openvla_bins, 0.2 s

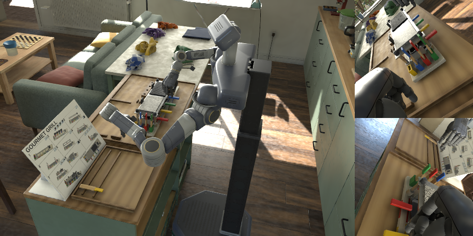R -34 -134 1912, -2 82 58, -51 49 -71, 0, tips 21 44 80, 18 45 123, 6 43 75, -10 40 66, -23 39 59. L -263 71 1627, -3 78 62, -25 60 -76, 18, tips 16 -23 124, 15 -70 126, 6 -43 74, -10 -40 66, -22 -39 59. Base. Camera 1154, 3 -82 -58

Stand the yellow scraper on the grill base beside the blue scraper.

128 128 128 128 128 128 0 128 128 128 128 128 128 128 128 128 128 128 128 128 128 128 120 150 107 135 112 150 50 128 128 128 128 128 128 128 128 128 128 128 128 128 128 128 128 128 128
